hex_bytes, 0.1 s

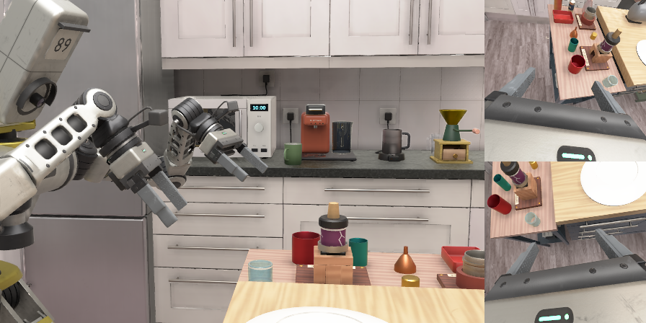R -115 220 938, 62 79 -3, -3 -1 -100, 110. L 21 217 1305, 73 61 -32, -41 0 -91, 110. Base. Camera 397, 0 15 99, 100 1 0

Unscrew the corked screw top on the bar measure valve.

80080080080080080000080080080080080080000095C80480F
